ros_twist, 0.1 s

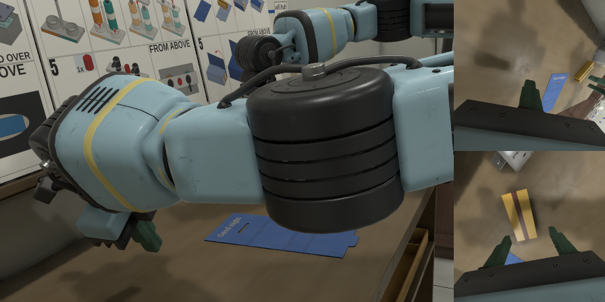R 606 -103 67, 0 0 -100, -59 -81 0, 77. L 627 266 61, 0 -55 -83, 1 -83 55, 0. Base. Camera 241 800 353, 43 -87 -26, -90 -42 -7

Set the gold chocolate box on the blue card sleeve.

right_twist: {linear: {x: 0.037, y: 0.007, z: -0.096}, angular: {x: 0.00, y: 0.00, z: 0.04}}
right_gripper: {position: 0.077}
left_twist: {linear: {x: 0.000, y: 0.000, z: 0.000}, angular: {x: 0.00, y: 0.00, z: 0.00}}
left_gripper: {position: 0.000}
cmd_vel: {linear: {x: 0.000, y: 0.000}, angular: {z: 0.00}}
